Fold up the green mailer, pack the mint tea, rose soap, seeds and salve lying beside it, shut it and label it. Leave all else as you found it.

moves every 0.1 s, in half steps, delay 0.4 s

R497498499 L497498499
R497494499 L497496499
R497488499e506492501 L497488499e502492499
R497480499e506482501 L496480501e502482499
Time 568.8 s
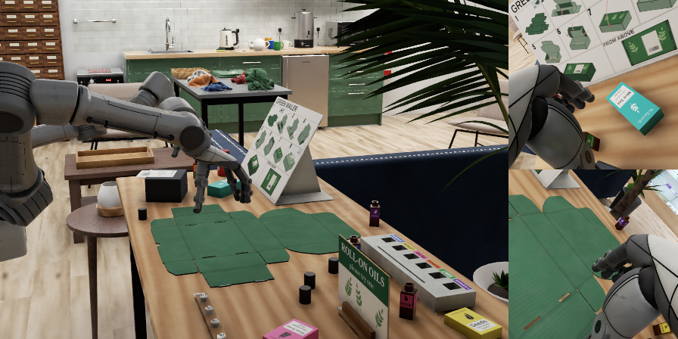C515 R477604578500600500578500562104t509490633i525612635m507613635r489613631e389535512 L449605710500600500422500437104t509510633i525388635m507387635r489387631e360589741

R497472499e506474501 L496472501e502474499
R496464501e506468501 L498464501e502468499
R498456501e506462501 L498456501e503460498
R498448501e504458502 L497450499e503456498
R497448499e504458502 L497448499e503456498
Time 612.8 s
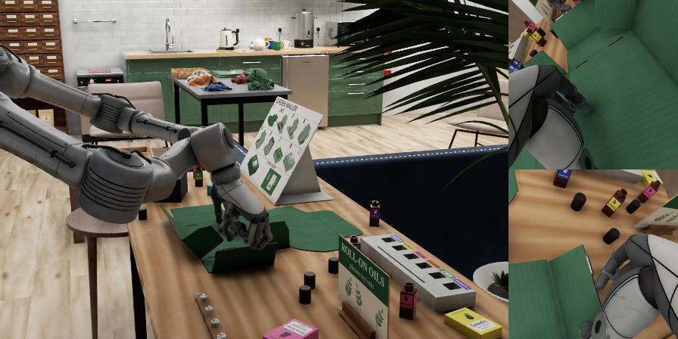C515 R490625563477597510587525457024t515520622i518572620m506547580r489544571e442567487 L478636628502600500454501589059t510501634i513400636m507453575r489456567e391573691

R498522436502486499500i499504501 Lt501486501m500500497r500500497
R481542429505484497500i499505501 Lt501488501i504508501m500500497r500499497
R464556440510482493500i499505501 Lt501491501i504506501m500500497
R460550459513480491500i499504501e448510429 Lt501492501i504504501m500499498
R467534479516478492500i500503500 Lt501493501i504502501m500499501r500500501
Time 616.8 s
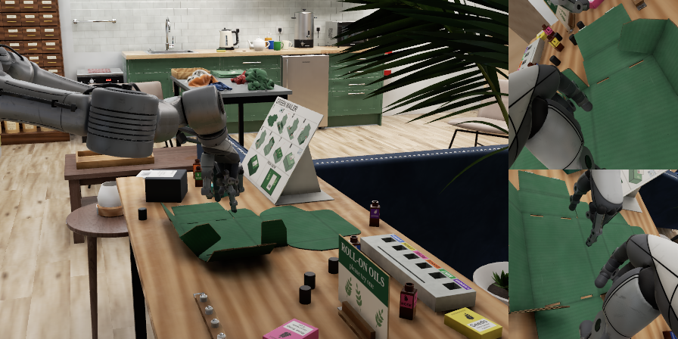C515 R475602584493599488535514592028t515520622i517581623m507547580r489544571e447540482 L476618631501600500444501583058t510500634i516399636m507453580r489457571e389564699

hold
R497498499
hold
R497498502 L497496499500498500500
R497500507502496499500 L494492502500496500500
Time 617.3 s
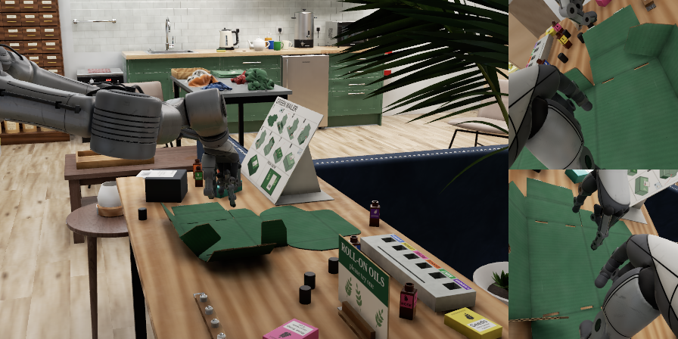C515 R475602585494599489534513593028t515520622i517581623m507547580r489544571e447540482 L476617631501600499442501582058t510500634i516398636m507453580r489456571e388565700

R498500511502492499500 L491490504501494497500
R497500514503492501500 L489490505501492497500
R497502521504490499500 L486492507499486498500
R499506534506480498500 L477494508499476498500
R501508545508470497500 L466498511499468496500
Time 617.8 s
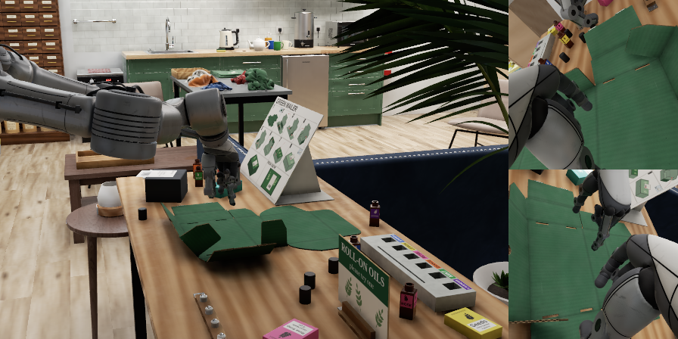C515 R475602587494599489531512594028t515520622i517581623m507547580r489544571e447541483 L475616631502600499440502580058t510500634i516398636m507453580r489456571e387564701

R502508549509468496500 L461502514498466494500
R501508552509468496500 L461504514498466494500
R502510549509470496500 L462506511499464496500
R501508540509474496500 L462506511498464497500
R499504520506486498500 L463504510498466497500
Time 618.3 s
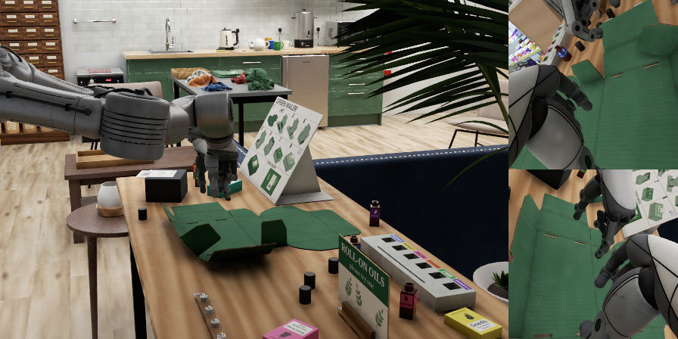C515 R476604597497600495510506599028t515520622i517581623m507547580r489544571e450543491 L469615634505600499423504564058t510500634i516398636m507453580r489456571e378570706

L462506508499466496500
L462506508499464496500
L462506511499464496500
L462506511499466496500
L462506511499466496500
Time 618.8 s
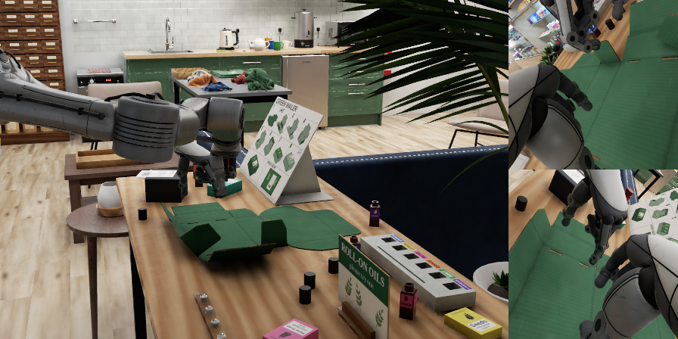C515 R477606606500600500492500600028t515520622i517581623m507547580r489544571e452546498 L459617638509600499406509534058t510500634i516398636m507453580r489456571e366581706

L463506510501464497500
L463506510501464497500e481534479
L463506510499464496500e481532479
L462506511499464496500
L461506510501466497500
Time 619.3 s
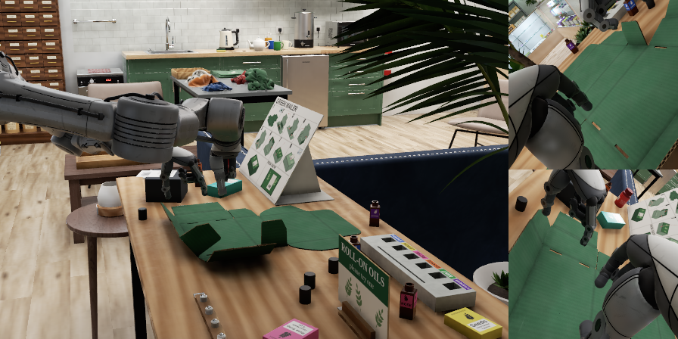C515 R476606605500600500492500600028t515520622i517581623m507547580r489544571e452546498 L449618641514599501401514501058t510500634i516398636m507453580r489456571e356593702

L467504508502470499500
L483502504502484499500
hold
hold
hold
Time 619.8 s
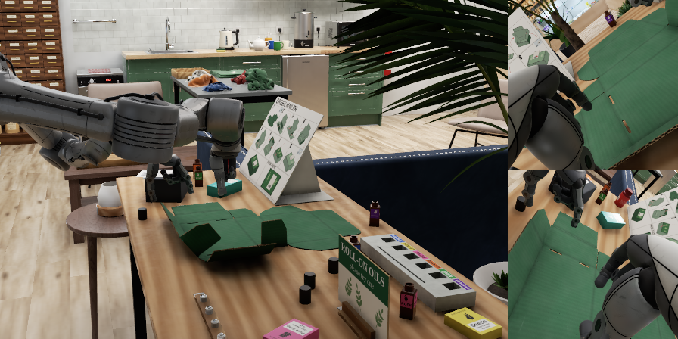C515 R476606605500600500492500600028t515520622i517581623m507547580r489544571e452546498 L439619645517598505407517469058t510500634i516398636m507453580r489456571e350602696

hold
hold
R496496498 L497500499
L497502499
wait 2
R494536506t500499500i500501500 L498510504
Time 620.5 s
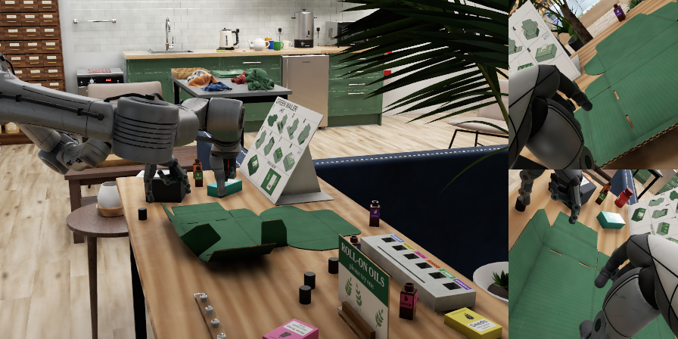C515 R476606605500600500492500600028t515520622i517581623m507547580r489544571e452546498 L439619645517598506407518467058t510500634i516398636m507453580r489456571e350602695

R492574513500502500500t499496503i500505503e498542526 L497522507t501497500i500504500
R492588517500504500500t498493506i499508507e495546525 L497526509500502500500t501494500i500507500
R491584516t498492507i500507507e493550526 L497524509t502491497i500510496
R492570510t498493505i500504504 L496526508t502490494i500510493
R495556503t499495503i500501502 L496526508t503490491i500510490
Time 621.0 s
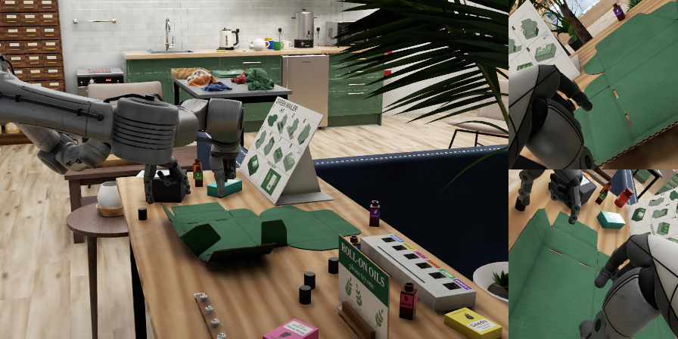C515 R476612606500600500492500600029t515519622i517582623m507547580r489544571e451550500 L439622645517598506407518467058t510500634i516398636m507453580r489456571e348603696

R497544502501502497500 L496524508500502500500t503490491i500504495
R497538499t500501500 L496524508t501496495i500504495
R499520498 L496526508t501498497i500503497e487496506
L496524508i500503498
R497498499t500501500 L496512505
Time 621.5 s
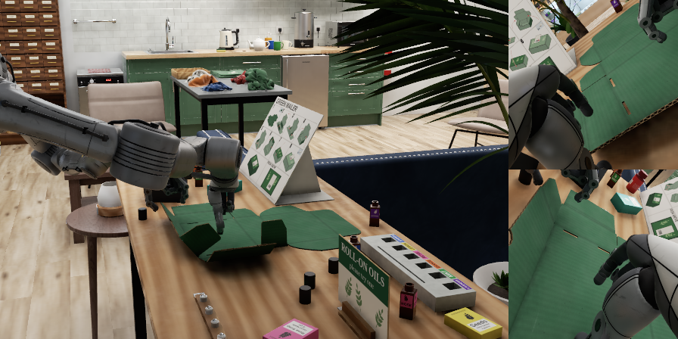C515 R475631609500600500494500600044t512509631i516591632m507547580r489544571e449561504 L438629648516598506407517468034t513485626i517415627m507453580r489456571e343603697

Lt499500503i500503500
L499500498t500494501i501508498m500500498r500500498
Lt500499500i500501500m499500500r500500501
R499500498 Li499497500m500500501r500500501
R499506498 Lt500502499i499495501m500500501r500500501
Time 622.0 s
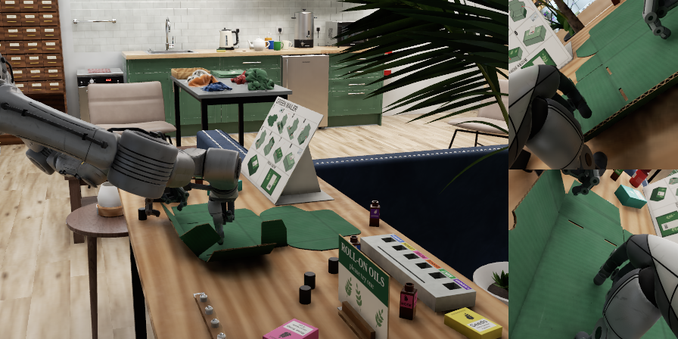C515 R475635609500600500495500600042t512511631i516591632m507547580r489544571e449562505 L438635650516598505407517469029t514481622i517419623m507453580r489456571e340603698

R497512499
R497512499
R499516498
R499522498
R498528497i500501500
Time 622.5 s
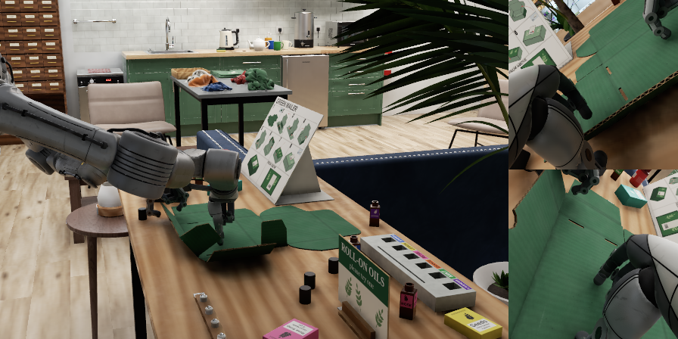C515 R475637609500600500495500600042t512511631i516591632m507547580r489544571e448563505 L438635650516598505407517469028t515480623i517419623m507453580r489456572e340603698

hold
hold
R500530493i501501501
R502530489
R502530482
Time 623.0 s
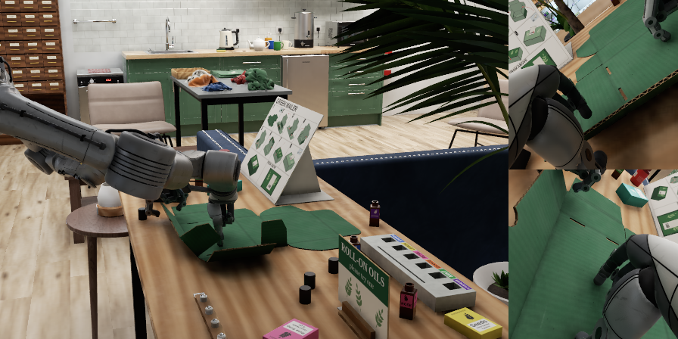C515 R475637610501600500495500600042t512510630i516590631m507547580r489544571e448563506 L437635650517598505407517469028t515480622i516419623m507453580r489456571e340603697

R505532475i500500501
R507532471
R508532468t499495501i500496501
R510532472t498491502i499492501
R508532476t498487502i500488501
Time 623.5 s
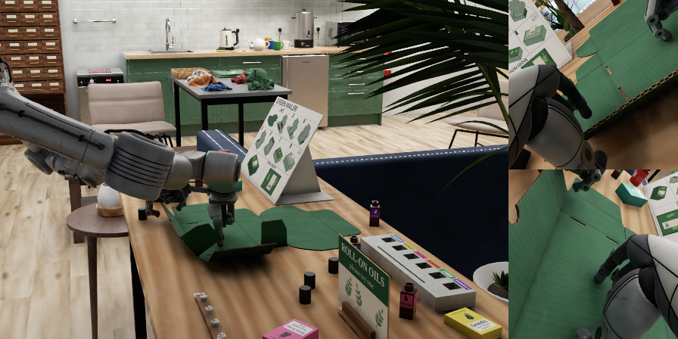C515 R475637608501600501495499600040t513515629i517595631m507547580r489544571e448564504 L437635650517598505407517469028t515480622i516419623m507453580r489456571e340603697

Rt497484503i499485501
R505532482496500501500t497481503i500484501
Rt496478502i500482500
Rt496477502i501482500
Rt497479501i501486499
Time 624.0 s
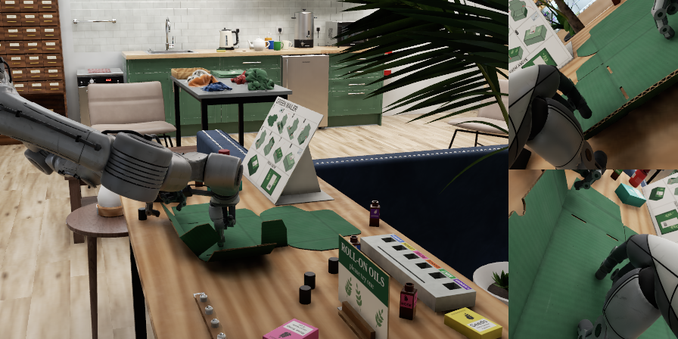C515 R476637606500600502495498600035t514522628i516600632m507547580r489544571e448564502 L437635650517598505407517469028t515480622i516419623m507453580r489456571e340603698

R503536479t496480501
R504538473t496479501 L501498497
R507538467t497478500
R507538464i501496501
R504538471t497480499i501501501
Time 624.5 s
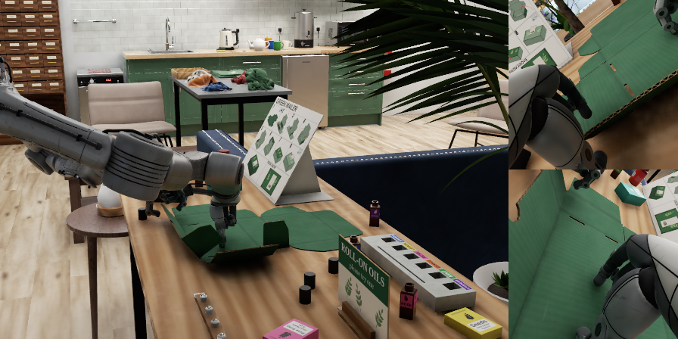C515 R476637606501600501495500600035t513515630i516586631m507547580r489544571e448563502 L437635650517598505407517469028t515480622i516419623m507453580r489456571e340603697

R502538474t497483499i500502501
R499538481t498487498i500503501
R496536493t498489498i499503501
R494536502t498491499i499504502
R492536506t499494499i499507502
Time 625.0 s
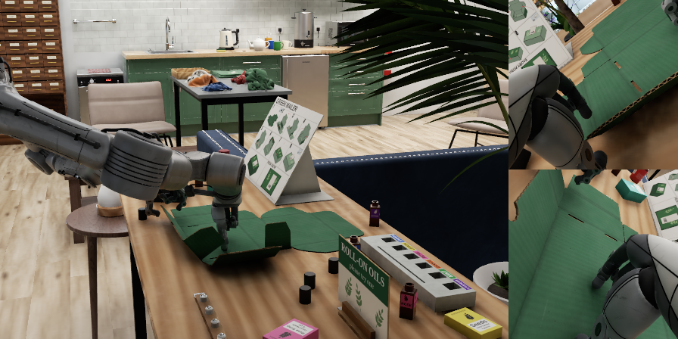C515 R477637603501600500495500600042t512508630i517585631m507547580r489544571e448562500 L437635650517598505407517469028t515480622i516419623m507453580r489456571e340603697

R491534504i499511503
Ri500515503
R492534498t500498501i500519504
Ri500522504
Ri500525503
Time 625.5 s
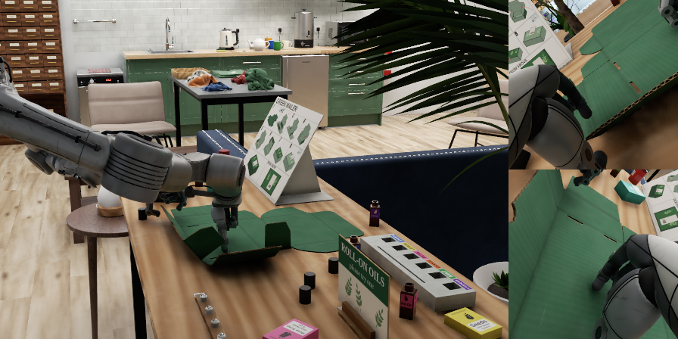C515 R477637604501600501495499600047t511499627i516578630m507547580r489544571e448564502 L438635650517598505407517469028t515480622i516419623m507453580r489456571e340603697

Rt500499500i500528502 L504500495
Ri500531502 L512498478500498500500
Ri501532501 L524492472500496500500
Ri501533500 L538480492
Ri501534499 L545474513
Ri500531499 L548474518
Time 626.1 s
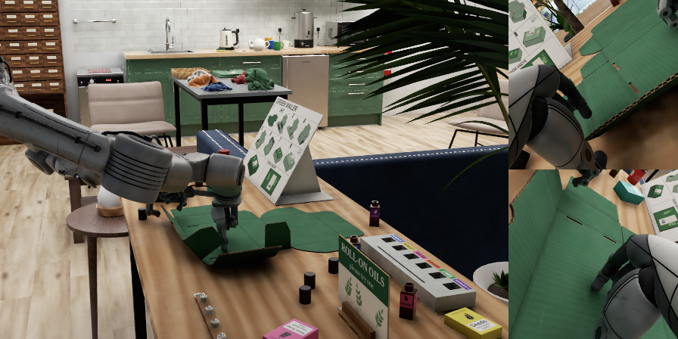C515 R477637605501600502495498600048t511499628i517579630m507547580r489544571e448564501 L438634647517598506407517468028t515480622i516419623m507453580r489456571e342604695

Rt500498501 L551476514t500499500e545480503
Rt500498501 L555482506e551482497
Rt500503501i499503500 L559488494499500503500e553488486
Ri499496502 L554492476498500504500t500498499e557494474
Rt501505500i499492502 L545494463499500506500t501497499e555496468
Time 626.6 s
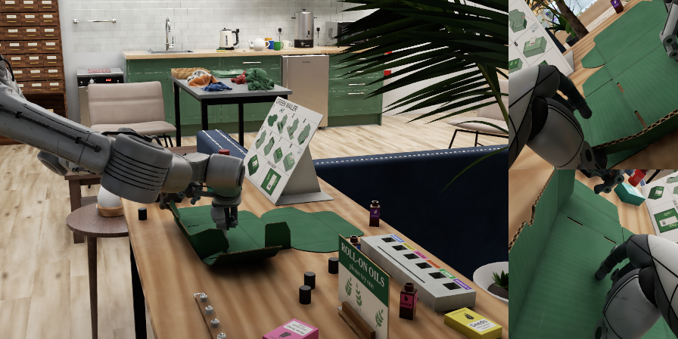C515 R477637605501600501494499600064t510497627i517609630m507547580r489544571e448564502 L450628648516599506407517467029t514482623i516419623m507453580r489457571e353602694

R494534494i499487503 L531500457496500512500e556496465
Ri500483503 L522502454492500520500
Rt501503501i500479503 L508506451491500526500
Ri500475502 L498508451491500526500
Ri501471502 L491508455493500522500
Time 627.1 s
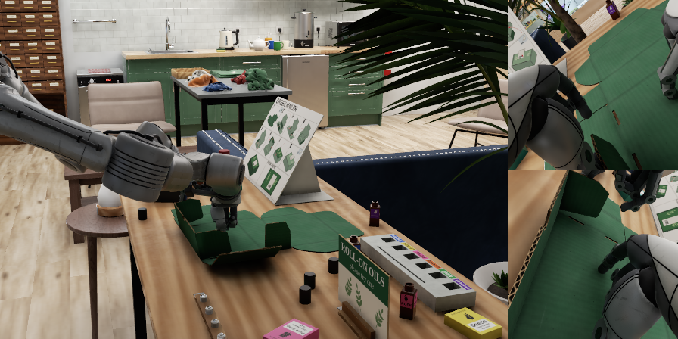C515 R477637605501600500494500600066t510497627i516612630m507547580r489544571e448563502 L463627641510599504406511467028t515480622i516419623m507453580r489456571e368600687

Rt501506500i501469501 L487508463495500518500
Rt501506500i502468500 L487508470495500513500t500501501
Ri503467499 L488506479495498511500
Rt501506500i504468498 L493504490
Ri504471498 Lt500501500
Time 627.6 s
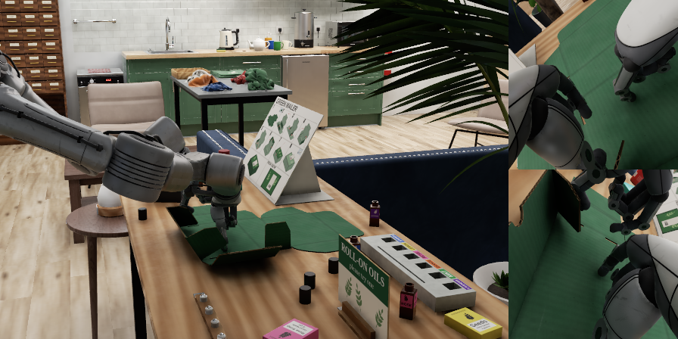C515 R477637606501600501494499600065t510495628i515606631m507547580r489544571e448564502 L461629629489599496406488467026t515478622i516419623m507453580r489456571e378600678

Rt501506500 Lt500501500
Rt501504501
Ri502487500 Lt500501500
Ri502491501
Ri502495502 L502502499t500501500
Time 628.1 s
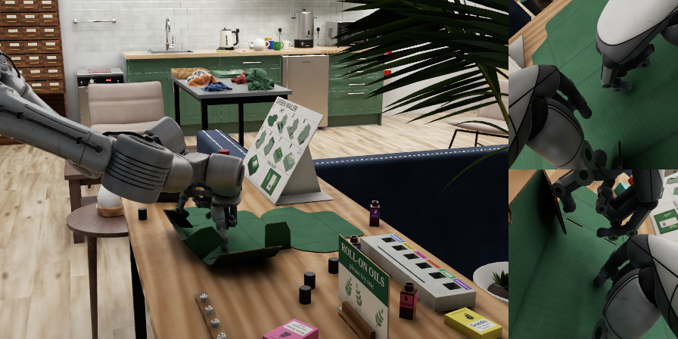C515 R477637606501600502494498600052t510497627i516583630m507547580r489544571e448564502 L460630626484599494407483467027t515479622i516419623m507453580r489456571e379600676

Rt501505500i502498502 L503502501t500501500
Rt501504500i501501503
Ri501503503
Rt501504500i501505503
Ri501507503 L500500500
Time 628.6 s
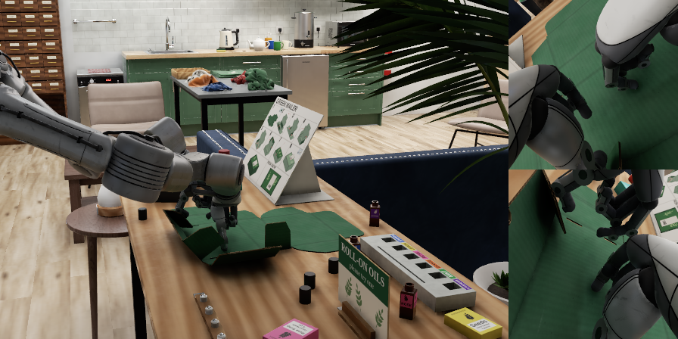C515 R477637606501600501495499600049t510497628i517578630m507547580r489544571e448564502 L460630626484599494407483467028t515480622i516419623m507453580r489456571e379600676

Ri500509503 L499476503502500499500
Ri500511503 L498442504504500495500e515480512
Rt500501500i500513503 L473454496504500488500
Rt500501500i499515503 L439494485505500482500
Ri499517503 L423524482508500480500
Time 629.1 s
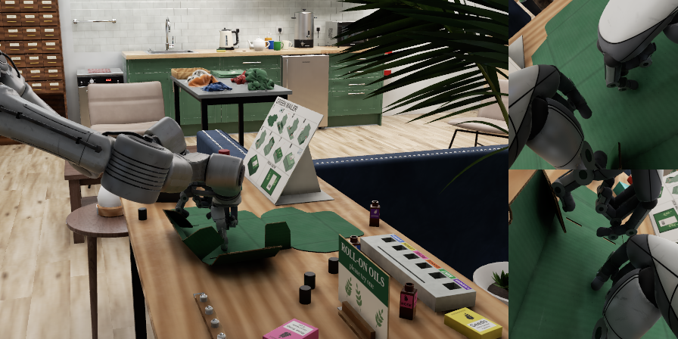C515 R477637605501600502495498600048t511499628i517580631m507547580r489544571e448564502 L460628626485599495407484467028t515480622i516419623m507453580r489456571e379600676

R492536496i499519502 L423536479508500480500
Ri499520502 L459538489507500478500
Ri499522502 L503536505509502477500e473508513
Ri499523502 L531522513506502484500e496494512
Rt500501500i499524501 L539498515501500494500t500499500e513488505
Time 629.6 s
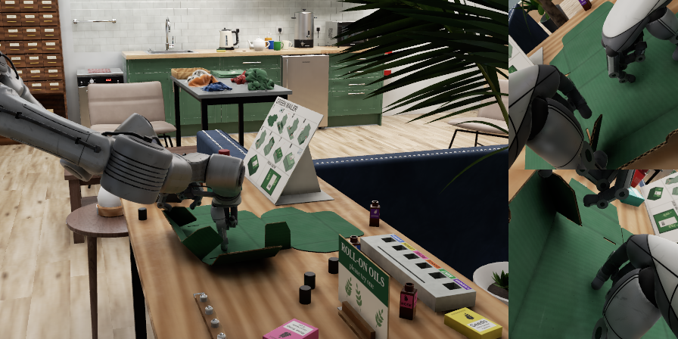C515 R477637605501600503494497600048t511500627i517582631m507547580r489544571e448564501 L446625622502600501406502466028t515480622i516418623m507453580r489456571e369605679

Ri499526501 L539484515e523484502
Ri499527500 L536482514e524484503
Ri499527500 L527488511
Ri499528500 L512496507
Ri499528500 Lt500497499
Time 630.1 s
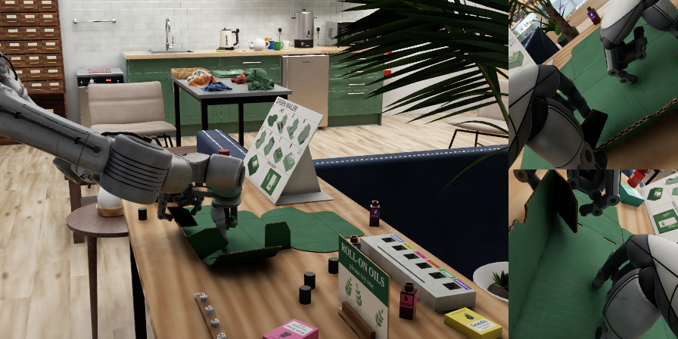C515 R477637604501600503494497600047t511501627i517583631m507547580r489544571e447564501 L452628625513599505407514467029t514481622i516418624m507453580r489457571e368604681

Ri499529499
R492534503i499530499 Lt501497499
L499500503
Ri499525498 L501476504
R493534500i500516498 L502442506t500497500
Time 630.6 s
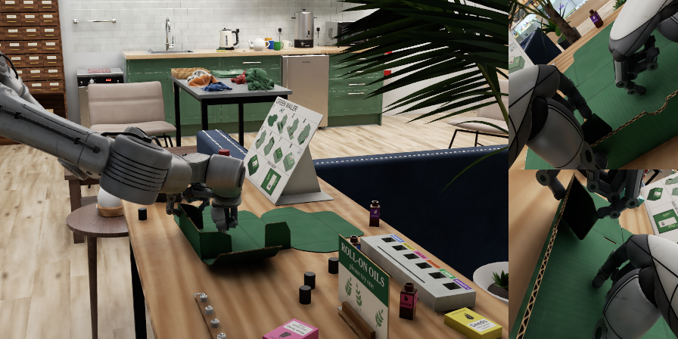C515 R477637604501600503494497600047t511502627i517584631m507547580r489544571e447564501 L455626626513599505407514467029t515481622i516418624m507453580r489457571e370603681

Rt500500501i500501500 L513442523496492505500
Ri501494502 L525468544493480514500
R493532497i501490502 L534488557491474518500t500501500e527480501
R493534497i501485502 L535498563489474519500t500502500
R493536497t500501501i501482503 L535500566488474518500
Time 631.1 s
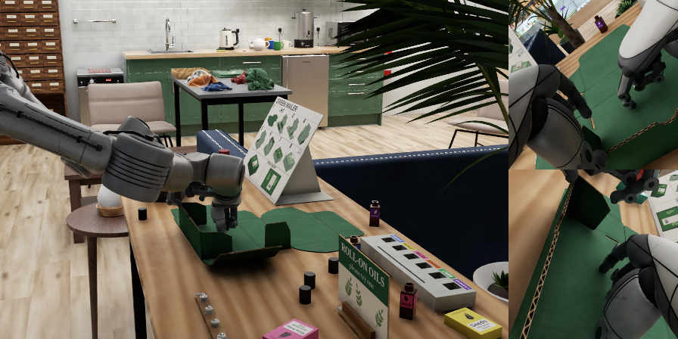C515 R477638605501600500494500600063t511500627i515613629m507547580r489544571e448563502 L457617628512599504407512464026t515478622i516418624m507453580r489457571e373601681

R494536494t500502501i501478503 L535502563490474517500
Rt500502501i502475503 L536506560490472517500
Rt500503501i502472502 L536510558491472516500
Ri503470502 L533518553492472513500
Ri503468501 L533524545494470509500
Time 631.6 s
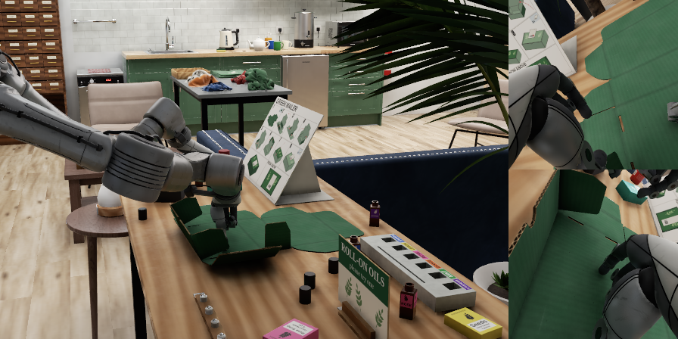C515 R477638606501600500494500600064t511498627i515610630m507547580r489544571e448564503 L465616645494600493419491443028t515480622i516418624m507453580r489457571e380596681

Rt501504501i504467500 L531530539494468506500
Rt501504500i504466498 L530536533498466504500e520494484
Rt501504500i504467497 L528544527499468503500e518496481
Ri504470497 L526550524498470501500e514500478
L517552515500480500500
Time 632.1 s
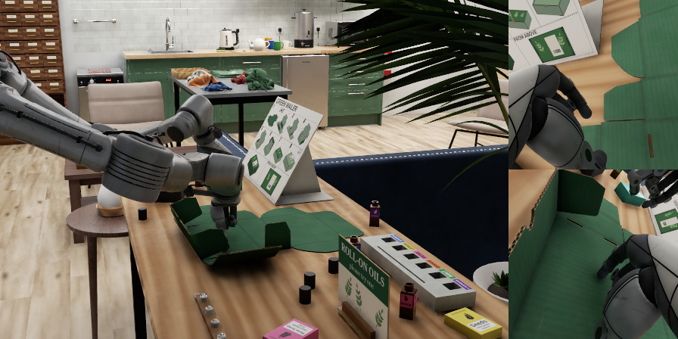C515 R477637606501600502494498600061t510496628i515600631m507547580r489544571e448564502 L474622658486597481440477424028t515480622i516418624m507453580r489457571e386593678

Ri502485499 L506552506502492499500
Ri501494501 L501536502
Ri500499502 L502514499
Ri500503503
Ri500506504
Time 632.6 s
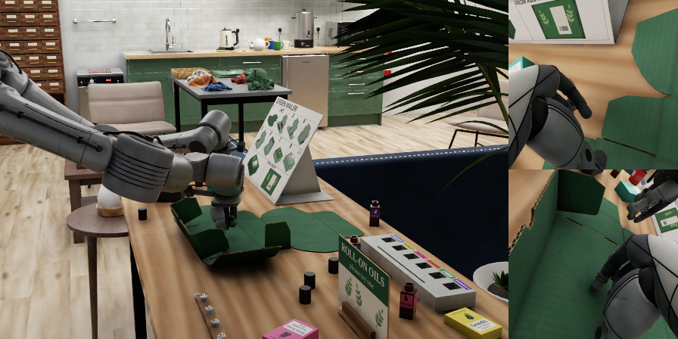C515 R477637606501600500495500600047t510497627i518573629m507547580r489544571e448564503 L479635663488597477458474413028t515480622i516418624m507453580r489457571e389593673

Rt501504501i500510504 L500502500
Ri499513505
Ri499516504 L502504499
Rt500503500i498518504 L504510495
Ri498521503 L505512489
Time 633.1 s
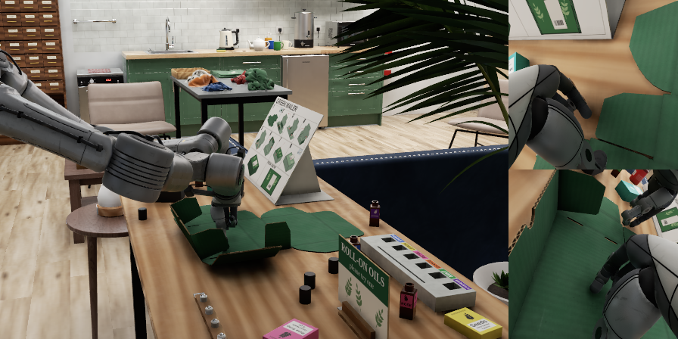C515 R477637605501600501495499600046t511498628i518575629m507547580r489544571e448564502 L479637663489597477458475413028t515480622i516418624m507453580r489457571e388594672

Rt501503500i498524503 L505506487
R494538494i497526503 L506502484
Ri497529502 L508502483498500501500
Rt500502500i497530501 L508502483
Ri497531501
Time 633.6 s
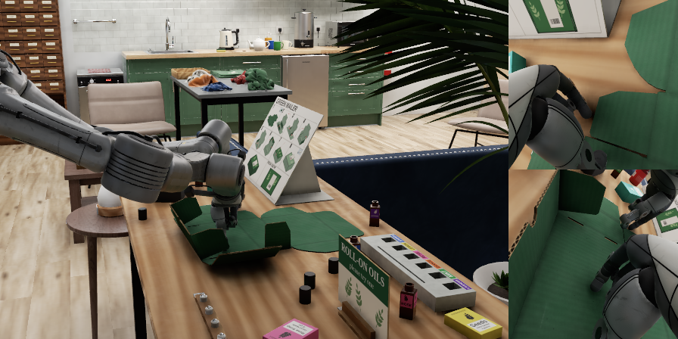C515 R477637605501600501494499600045t511501628i518578630m507547580r489544571e448564502 L480638661489597478458475413027t515480622i517419623m507453580r489457571e389594671

Ri497533500 Li501506500
Ri497534500 Li501507500
Ri497535499 Li501508500
Ri498533499 L506502491i501509499
L506496491i502510499
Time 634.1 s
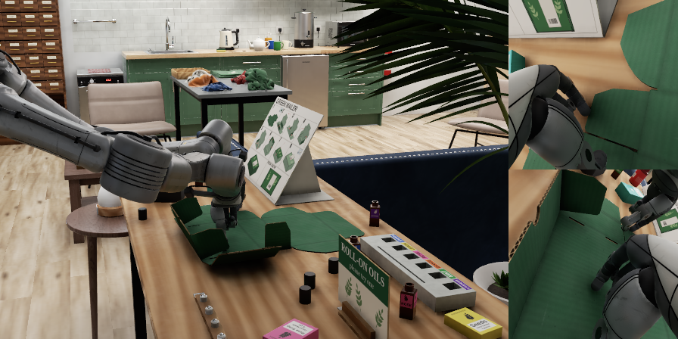C515 R477637604501600502494498600045t511502627i517580630m507547580r489544571e448564501 L480637659489597478460475412030t515480622i516414624m507453580r489457571e390594669

L506488491i502511499
Ri500509499 L507478488i502512498
R493534497t500502501i501497501 L508472483i502513498
Ri501492502 L508468476i502513497
Ri502488502 L510468472i502514497
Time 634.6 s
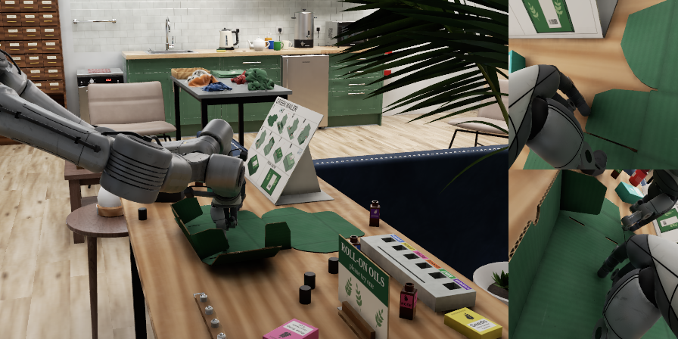C515 R477638605501600500494500600063t511501627i514614629m507547580r489544571e448563502 L481636659489597477460475412030t515480622i516414624m507453580r489457571e391594669

Ri502484503 L511470466i503515497
Rt500503501i503481503 L510476469i503515497
Ri503477503 L505492479
R496538493t501504501i504474503 L501506487
Rt501504501i504471502 Li501508500
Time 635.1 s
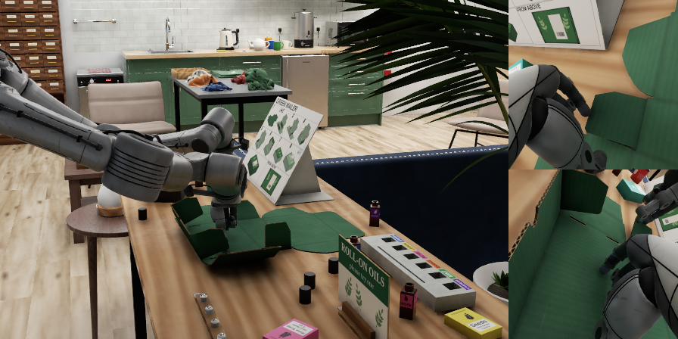C515 R477638605501600500495500600064t511499627i514611629m507547580r489544571e448563502 L482627656489597478459475412029t515480622i516417623m507453580r489457571e394591668

Ri504468501 L499510491i500505501
Rt501504501i504467500 Li499500501
Ri504469499 Li499497501
R495540489i504471498 L495508513500504500500i499496501
Rt501505500i504475498 L480520535502512499500i499495501
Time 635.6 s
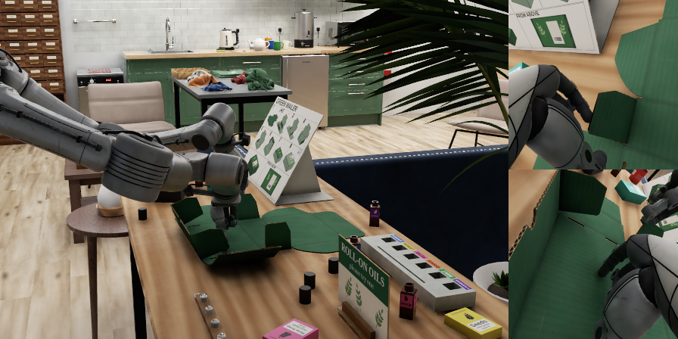C515 R477637606501600501495499600061t510498628i515603631m507547580r489544571e448564502 L483626653489597477458475413023t515480622i518428622m507453580r489457571e395590666

L474536544505518497500i499495501
R495538489i501489500 L480548538507520496500i499495501
Ri500494501 L488550525507522496500
Ri500497502 L494538509507522496500i500498500
Rt501505500i499500502 L498522494507522496500
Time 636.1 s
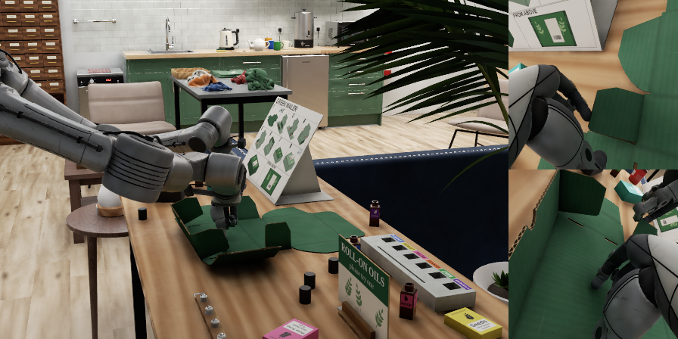C515 R477637606501600500495500600048t511498629i519578630m507547580r489544571e448564503 L479630659488597480451476416026t515480622i517422623m507453580r489457571e389593672

Ri499502503 L502506484506520494500e492500513
Ri499505503 L503492483502518496500
Ri499507503 L503482483500520500500
Rt501505500i498509503 L507474481500522500500
Ri498511503 L509470477500522500500
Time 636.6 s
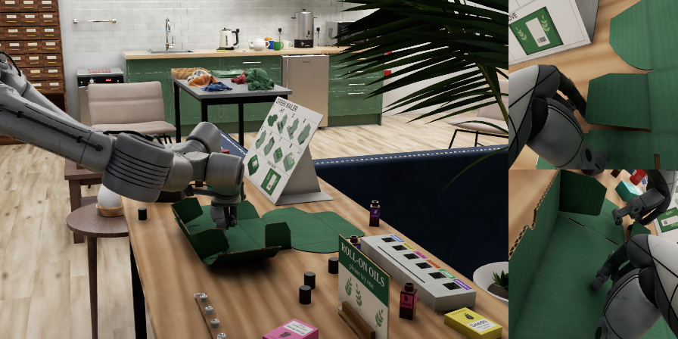C515 R477637605501600501494499600048t511499629i518579630m507547580r489544571e448564502 L478638661489599488434484427028t515480622i517419624m507453580r489457571e383596677

Ri498513503 L508470473500522500500
Ri497515503 L511472466498524501500
Ri497517503 L515476461497524502500
Ri497519502 L518480454496522505500
Ri497521502 L519490453496522508500
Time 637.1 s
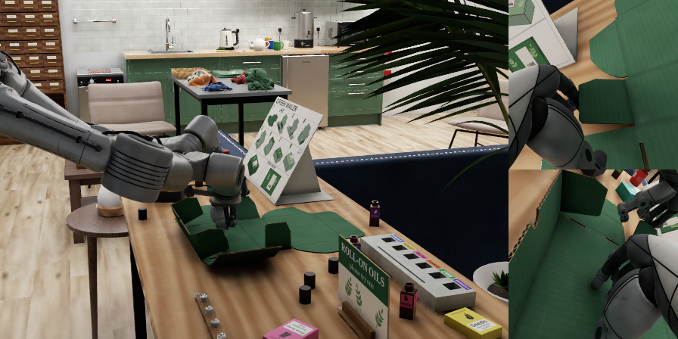C515 R477637605501600501494499600047t511501628i518580631m507547580r489544571e448564502 L479631655488599492420485441028t515480622i516418624m507453580r489457571e385593679

Ri496523502 L521502452493520512500
R496536498i496524501 L521516452495518513500i500501499
Ri496525501 L519528456495514513500
Ri496526500 L515534466493510512500
Ri496527500 L510532479494506509500
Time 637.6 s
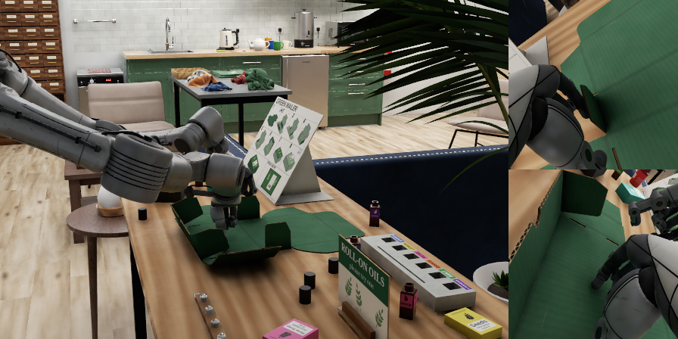C515 R476637604501600502493498600046t511502628i517582631m507547580r489544571e448564502 L483627642480598491411478460028t515480622i516418624m507453580r489457571e392589674

Ri496528499 L508526490497502507500
Ri496528499 L505518497498500504500
Ri496528499 L502512499i500499501
Ri498522499
Ri500514499
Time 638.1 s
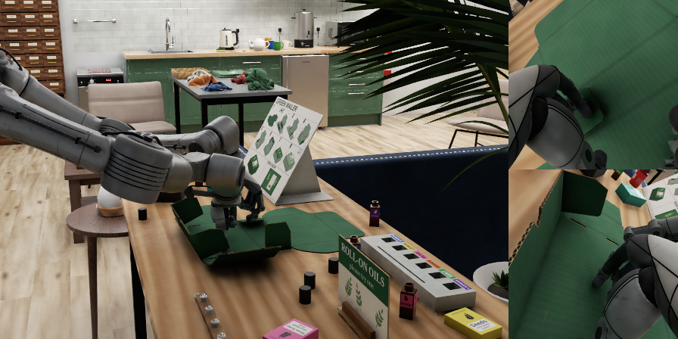C515 R477637604501600502493498600046t511503628i517585631m507547580r489544571e448564501 L486634633469594490411467469027t515480622i517419623m507453580r489457571e398587666

Ri502501500 L498506501499500503500
Ri502495501 L498506501i499497502
Ri503491502 Li499497502
Ri503487502 L493490512500498500500i499496502e497494517
Ri504483502 L488460529502498496500
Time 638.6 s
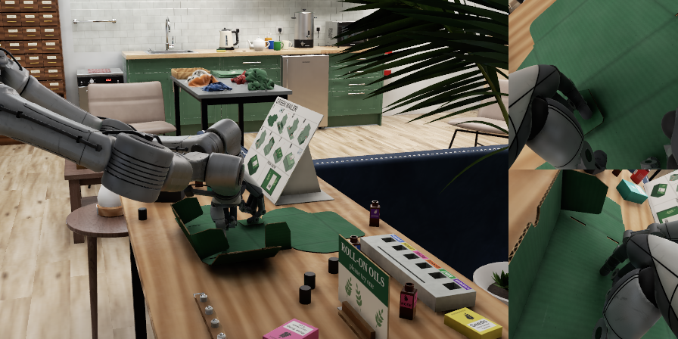C515 R477637604501600500495500600060t511502628i513611630m507547580r489544571e448563502 L487635633468594489411467469027t515480622i517420623m507453580r489457571e398587665

Ri504480502 L481444554503492493500
R495534496i505477502 L471454575503480493500
Rt501504501i505475502 L461474582503470493500i500501499
R496536493t501505500i505474501 L454490575502466496500i500502499
Rt501505500i504473500 L448500566502464499500
